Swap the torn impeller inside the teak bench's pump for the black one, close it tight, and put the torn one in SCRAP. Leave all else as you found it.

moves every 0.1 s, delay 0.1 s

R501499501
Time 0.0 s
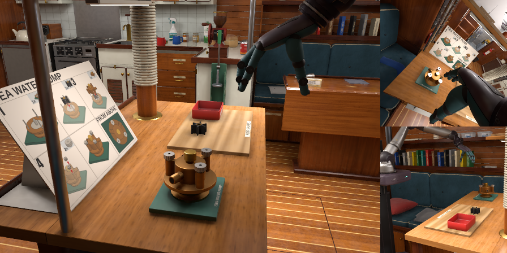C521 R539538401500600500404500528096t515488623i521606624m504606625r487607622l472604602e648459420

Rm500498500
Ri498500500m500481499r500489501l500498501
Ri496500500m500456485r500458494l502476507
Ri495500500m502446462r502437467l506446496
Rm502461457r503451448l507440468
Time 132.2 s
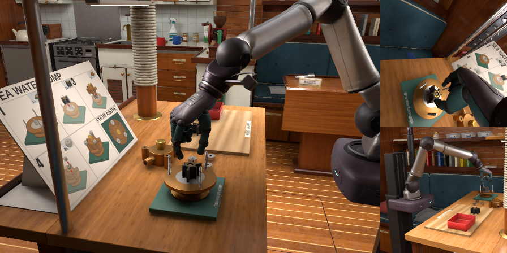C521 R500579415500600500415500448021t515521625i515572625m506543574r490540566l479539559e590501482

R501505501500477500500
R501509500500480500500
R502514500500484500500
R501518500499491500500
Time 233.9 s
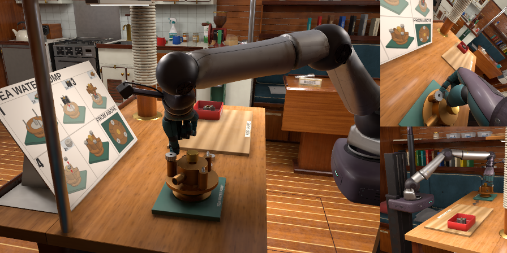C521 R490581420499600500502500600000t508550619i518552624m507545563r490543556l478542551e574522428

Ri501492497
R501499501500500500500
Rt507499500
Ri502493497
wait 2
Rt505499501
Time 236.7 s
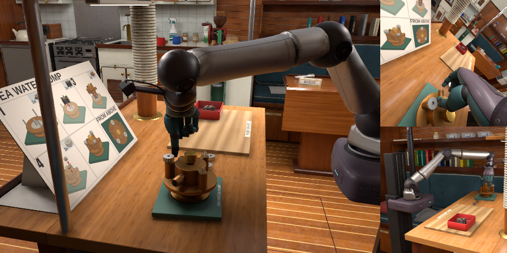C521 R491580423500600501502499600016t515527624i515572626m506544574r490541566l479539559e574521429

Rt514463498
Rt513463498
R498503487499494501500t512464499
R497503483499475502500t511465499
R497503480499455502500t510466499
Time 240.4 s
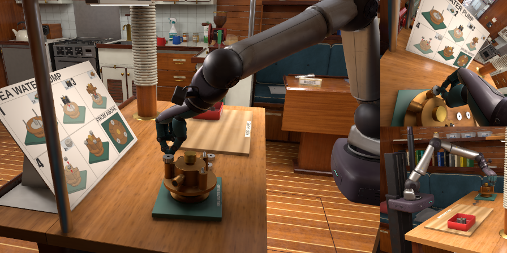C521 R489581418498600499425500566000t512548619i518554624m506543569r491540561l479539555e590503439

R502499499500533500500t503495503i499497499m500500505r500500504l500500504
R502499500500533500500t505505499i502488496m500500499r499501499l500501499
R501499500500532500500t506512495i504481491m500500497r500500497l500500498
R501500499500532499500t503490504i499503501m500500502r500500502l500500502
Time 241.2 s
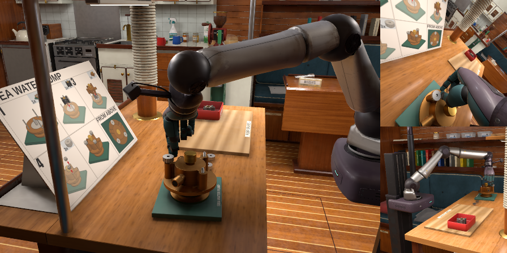C521 R490580419499600499493501600000t510544621i516557625m506543573r490540565l478539559e576520427

Rt508487504m500500501
Rt509485504
Rt510483505
Rt511482505
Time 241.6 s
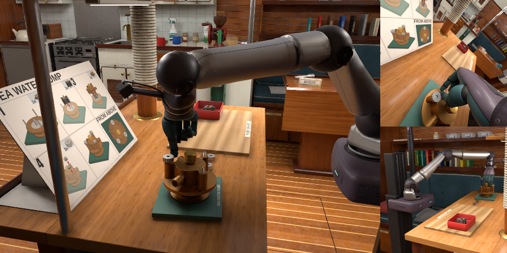C521 R490580419499600500502500600000t511543622i516557625m506543574r490540566l478539559e574523427

R501499500500500500500t512481505
Rt513480505
R500500499t513479504
Rt513479504
Rt513479504
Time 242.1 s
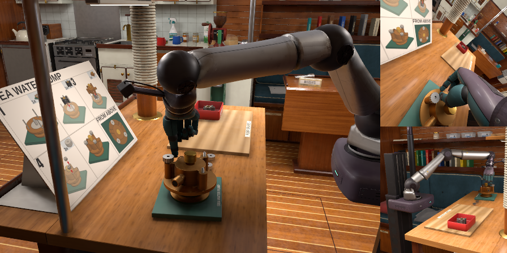C521 R491580420499600500503500600000t513540623i516557625m506543574r490540566l478539559e574522427

Rt514479504
hold
Rt514479503
Rt515468501i499510500
Rt516461499i499514500
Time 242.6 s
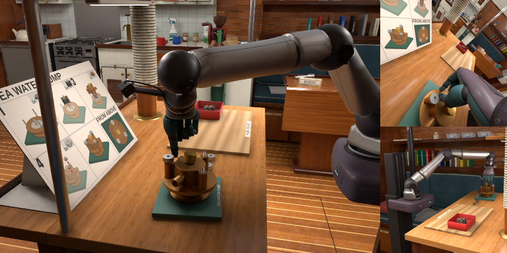C521 R491580420499600501503499600000t514538623i516560625m506543574r490540566l478539559e574522427

Rt516458499
Rt517460499
hold
Rt517464499
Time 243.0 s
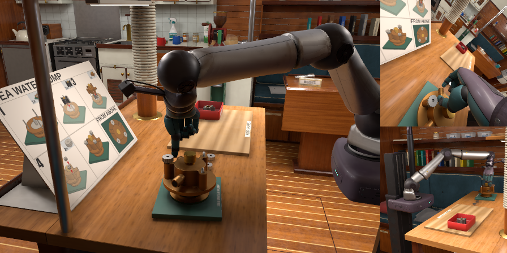C521 R491580421499600501503499600014t514528623i515571625m506543574r490540566l478539559e574522427

Rt514466499
Rt515470499
Rt511471499
Rt512471499
Rt510472499
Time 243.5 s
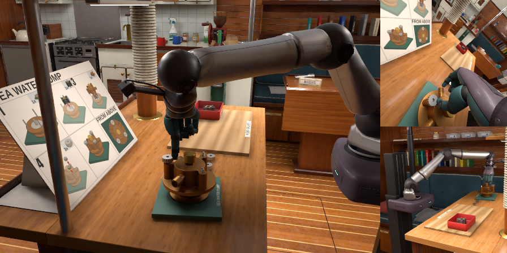C521 R491580421499600501502499600019t513523623i515571625m506543574r490540566l478539559e574522427

hold
R498502491499492501500t507472500
R497503490499473501500
R497503489499453501500t506473500
R499502489500441500500
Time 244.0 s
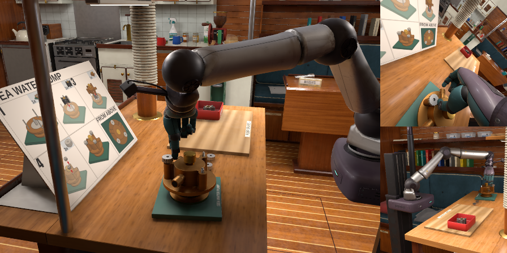C521 R489581418499600499477501597037t515506625i515571625m506543574r490540566l478539559e579515429

R501498497501437501500t500505500
R503496502501436501500t498520501
R503497502501436501500t498521500
R503500501501436501500t498514500
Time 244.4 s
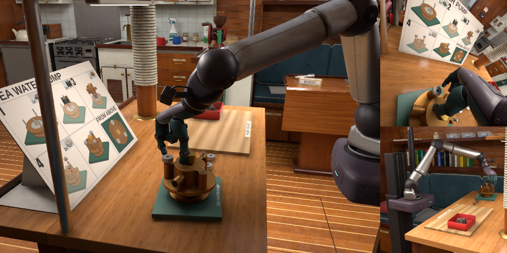C521 R489580416499600499412500548025t524518625i515571625m506543574r490540566l478539559e591502440

R503501505501443502500t492503499i500491500
R503501508501461502500t489509500i501488500
R504502507500479501500t488507501i501488500
Rt495507501i500494500
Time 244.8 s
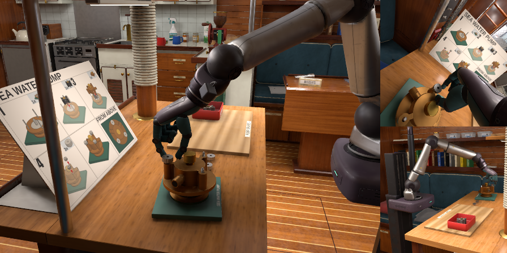C521 R489581418499600500400499508008t516529624i516561626m506543574r490540566l478539559e594498452

Rt499501500i500495499
R501500500t500509497i502486496m500500498r500500499l501500499
Rt502518493i504477491m500500497r500500497l501500497
Rt503525489i506471486m500500497
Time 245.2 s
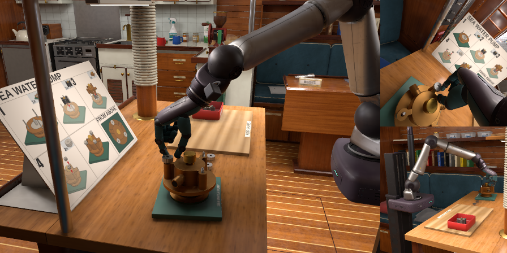C521 R489581419499600499400499506000t516541622i516554624m507543572r490540564l479539558e594497453

R502499498500503500500t502517492i505477488m500500497r500500497l500500497
R502498498500513500500t501509496i503483492m500500497r500500497
R502498498500523500500t499490504i499505502m500500503r500500502l500500502
R503499497499530500500t499492503i499502501r500500504l500500504
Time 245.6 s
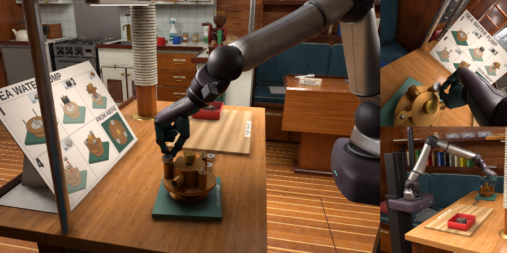C521 R489581419499600500402499518000t516542621i518554625m507543570r490540562l479539556e594498450

R502499497499532501500t499493503i499505502m500500504r500500502l500500502
R501499499499532501500i499504501r500500502l500500502e491511477
R500499500500532500500
R501498501500533500500i499500499
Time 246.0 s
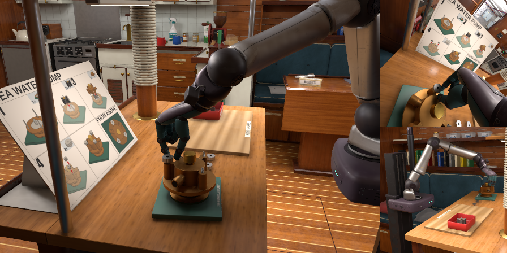C521 R489581417498600499415499552001t515535624i516559626m507543574r491540566l479539559e592501442

R501499501500533500500t500501500i500499499
R501499500500533500500
R501499500500532500500i500499500
R501499501500532499500
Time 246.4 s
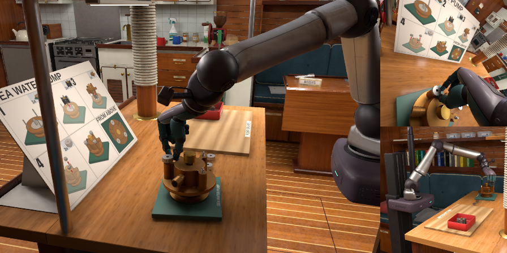C521 R489581417498600499441499581001t514535624i516558625m507543574r491540566l479539560e587507434

R501499501499532500500
R500499501499532500500t503502500
R500499501499532500500
R500499501500533499500t505503500
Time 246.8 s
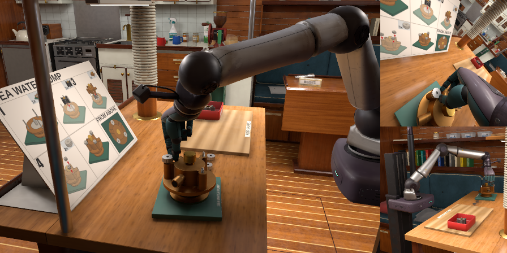C521 R490581417498600499475501597001t511535625i516557626m507543574r491540566l479539560e580515428

R500499501500529499500
R499500501500519500500t508503500
R499500502
Rt511502500
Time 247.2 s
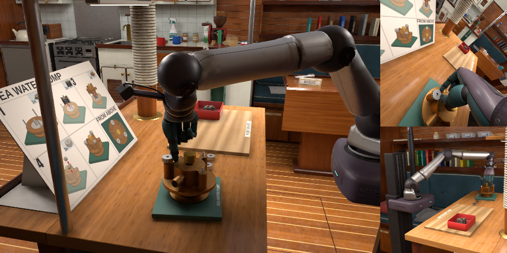C521 R490581417499600499501501600000t509536624i516557626m507543574r491540566l479539560e574523426

R499499502500501500500t512502500
R498499502t513502500
Rt513502499
Rt513502499
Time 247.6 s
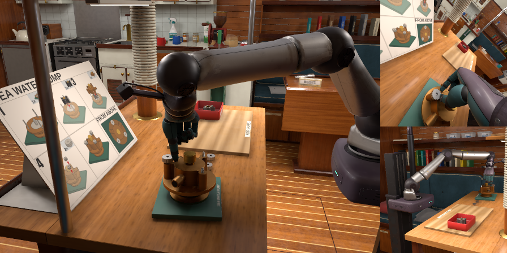C521 R490581417499600500502500600000t511537624i516557626m507543574r490540566l479539560e574523426

Rt514502499
Rt515501500
hold
Rt516502500
Rt516502500
R500500501500500500500t517502500
hold
Rt517502499
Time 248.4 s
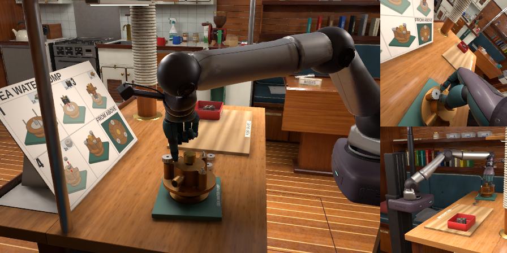C521 R491581417500600500502500600000t514537624i516557626m507543574r490540566l479539560e574523425

Rt515501499
hold
Rt514497500i499504500
Rt514484500i499514500
Rt514481499
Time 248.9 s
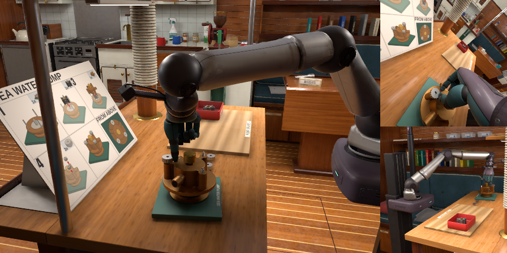C521 R492581417500600500502500600002t516536624i515562626m507543574r491540566l479539560e574523426

Rt514480500
Rt515480500
Rt515480501
Rt515480501
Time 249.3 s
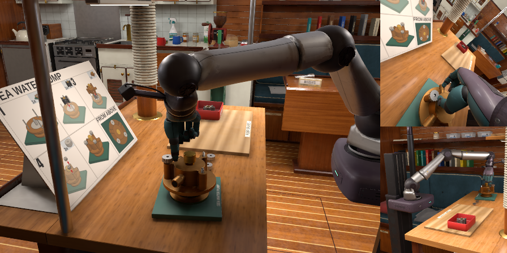C521 R491581417499600500502500600024t520519623i515571626m507543574r490540566l479539560e574523426

Rt511490500
Rt492505502
Rt487510502
Rt488511501
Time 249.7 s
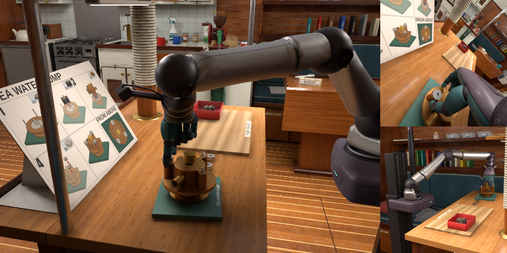C521 R490581417499600500502500600027t521516625i515571626m507543574r490540566l479539560e574523426

Rt494506500
Rt496505499
R496498497t498505499
R490497492500499500500t499503499i500499500
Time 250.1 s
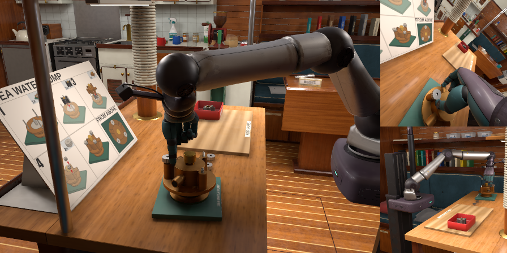C521 R490581417499600500502500600021t514522624i515571626m507543574r490540566l479539560e574523425

R489498491500485500500t502507499i501493499m500500499r500501499l500500499
R493499495500467500500t504513497i502486496m500500497r500500498l500500497
R499498499500450501500t502500500i500501500m499500500r499500500l501500500
R502496502500439501500t501497501l500500501
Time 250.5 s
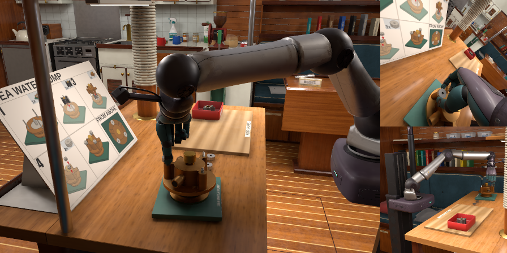C521 R487581415500600500472500596012t516527623i516564624m506543572r490540565l479539558e578519426

R502495502500433501500t499496501i498508502m500500502
R502495501500430501500t499498501i499502501r500500501
R502496501500430501500
R503497500500434501500t500501500
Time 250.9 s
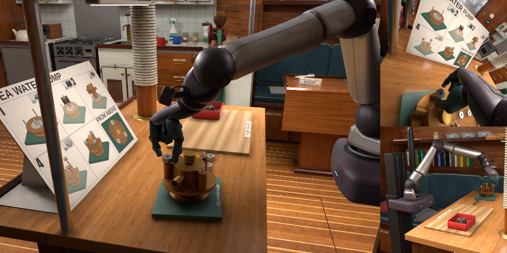C521 R487580415501600499411501546019t515523625i515570626m506543574r490540566l478539559e590503440

R503498500500437501500i500499499
R502499500500440501500
R501500501500442501500e481505565
R501501501499442501500
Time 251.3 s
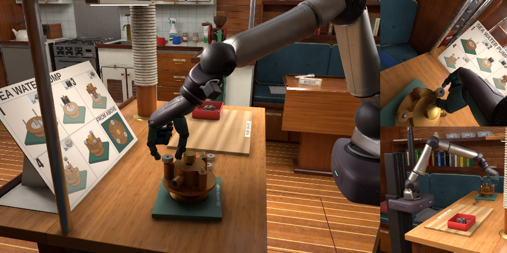C521 R487580415501600501403501475018t515524625i515569625m506543574r490540566l478539559e589500459

R501500501499441501500
R500499502498443501500
R500498502498459501500
R501499502498477500500
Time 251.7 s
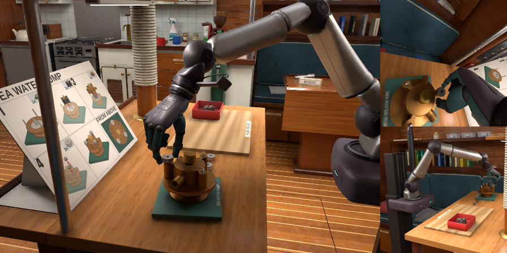C521 R487581415499600501437500422018t515524625i515569625m506543574r490540566l478539559e578509479

R502499501498491500500
hold
hold
hold
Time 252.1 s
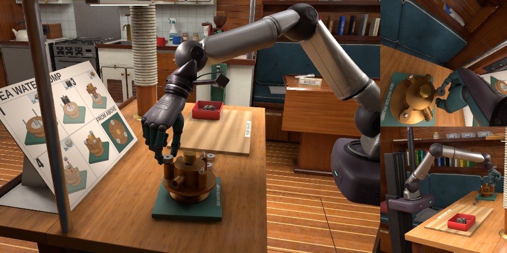C521 R487581415499600499443499418018t515524625i515569625m506543574r490540566l478539559e576512482

R501499500500500500500
hold
hold
hold
hold
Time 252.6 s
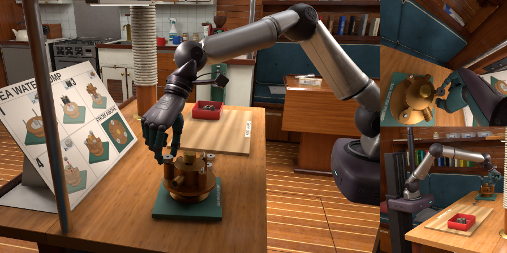C521 R487581415499600499443499418018t515524625i515569625m506543574r490540566l478539559e576512482

R502499500
R503499499501500499500t500506500i500495501
Rt500513500i501489501
Rt500509500i501491500
Rt500507498i501492497m500500499r500500499
R502500501t502517494i503483493m500500497r500500497l501500498
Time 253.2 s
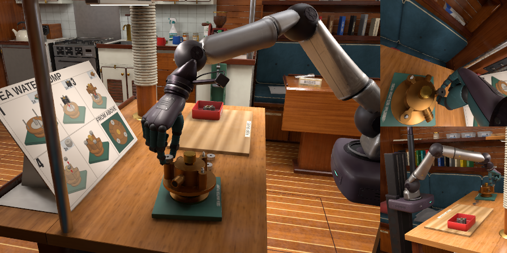C521 R487581414500600500443500418009t515530625i515565627m506543574r490540566l478539559e576511481

Rt503526489i505474488
Rt503527489i505473489m500500497r500500497l501501497
Ri499472487m500500497r500500497
Rt505524491i496478491m500500497r500500497l501500498
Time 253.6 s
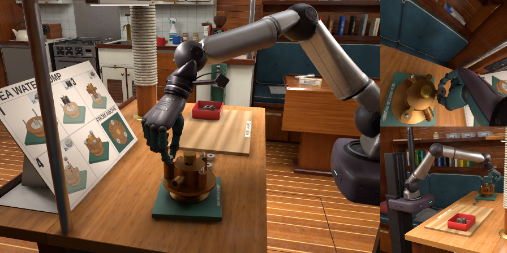C521 R488581414501600500444501417005t513532624i519561625m506543571r490540563l479540556e576511481

R496498504t508528489i503477490m500500497r500500497l500500498
Rm500500497l500500498
Rm500500497r500501497l500500498
Rt504521492i496481492
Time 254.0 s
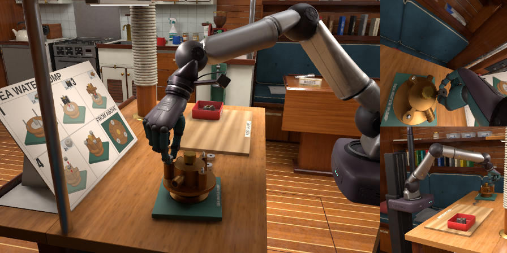C521 R488581414501600500444501417004t516533624i524560625m506543567r490540559l479540554e576511481

R498498502499500501500t500507498i496492497m500500501r500500501l500500501
R496498503t499499500i500501500m500500502
R495498504499501502500t500497500i502503500
Rt500496500i502505500
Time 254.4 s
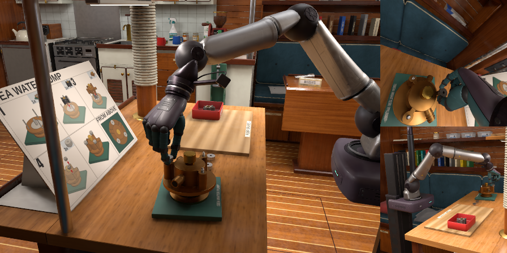C521 R487581414500600500444500417008t515530624i522562625m506543567r490540560l478540554e575512482

Rt500493499i499507500m500500503r500500502l500500502
R501499501500500500500t500494500i496508501m500500505r500501503l501499503
Rt500497500i494505500m500500505r500501503
Ri494500500m500500504r500501503l501499503
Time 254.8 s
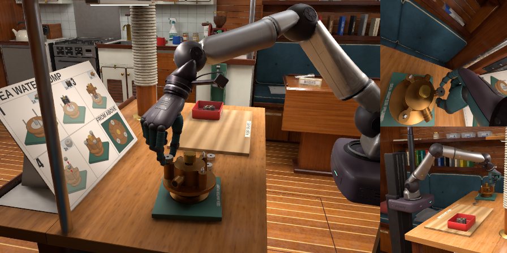C521 R486581415499600499443499418020t515522624i519572626m506543572r490541563l479539557e576512482

Rt500501500r500500502l500500502
Rr500500502
Rl500500501
hold
hold
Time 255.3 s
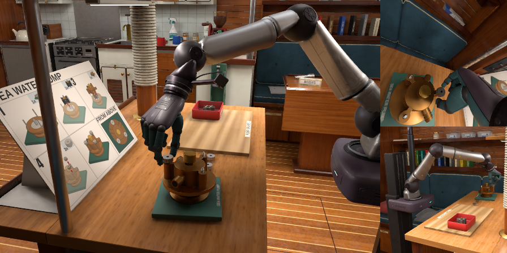C521 R486581414500600500443499418018t515523624i515570626m507543574r490541566l479539560e576512482

R503499501
hold
R503499500
hold
hold
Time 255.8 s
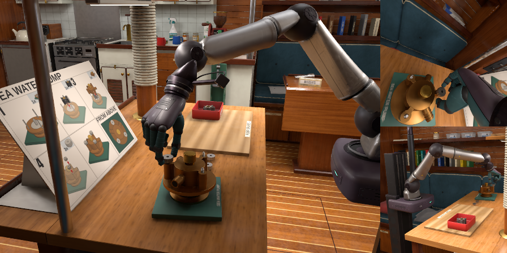C521 R487581414500600500443499418018t515523624i515570626m507543574r490541566l479539560e576512482

hold
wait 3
Rt500511500i500488500
hold
Rt500510500i500493499
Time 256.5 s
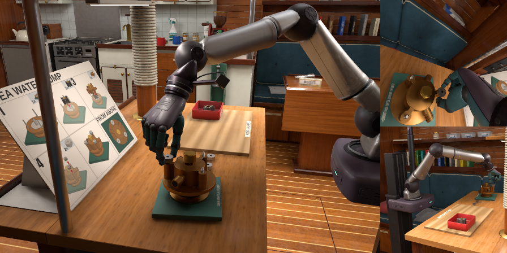C521 R487581414500600499443499418009t515529625i515564627m507543574r490541566l479539560e576511482

Rt500503499i501493498
Rt502511496i503485495m500500498r500500498l500500498
Rt502519492i504477491m500500497r500500497l501500497
Rt502521492i504476490m500500497
Rt502522492i504475490m500500497r500500497l501501497
Ri504476491m500500497r500500497
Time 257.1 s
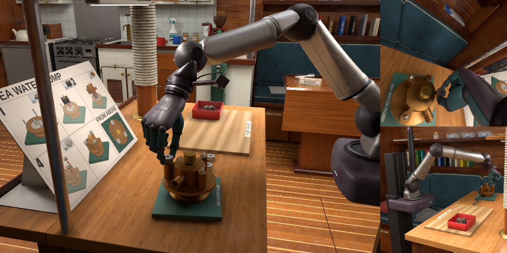C521 R487581414500600499443499418008t515530624i515563625m507544571r490541562l479539556e576512482

Rm500500497l500500498
Rm500500497r500500497l500500498
hold
R502498502500504500500t502526490i505472488m500500497r500501497l500501498
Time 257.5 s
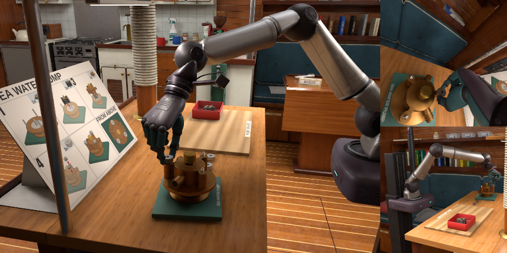C521 R487581414500600499443499418008t515530624i515563626m507544567r491541559l479540553e576512482

R502498502500511500500i506471487m500500497l500501498
R502498501500518500500t503527490m500500497r499501498
R502499501500522500500i505470487m500501498r499501499l500501499
R502499502500523500500
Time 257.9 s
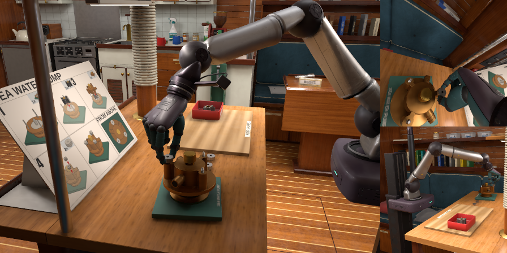C521 R487581414500600499431499428008t512531624i515563626m507544563r490542556l478541551e580507478

R501498502500523500500t507527490r500502499
R501498502500521500500
R501498503500516500500
R501498503501512501500
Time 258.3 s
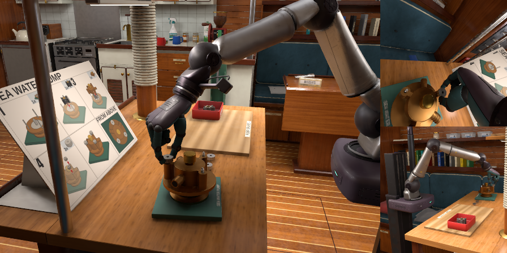C521 R487581414500600499416499446008t509531623i516562626m507545563r490543556l478542551e584503471

R501498503501509501500t512527490
R501499501500499500500
Rt514527490i504472488
hold
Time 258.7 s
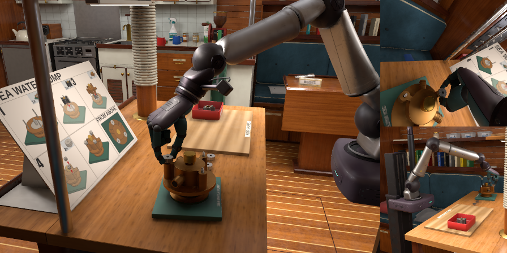C521 R487581414500600499414499448008t509531623i516562626m507545563r490543556l478542551e585502470

hold
Rt515528489
Rt512521493i503479492
Rt504507498i501493498
Rt500499500i500501500
Rt500497500i500503500
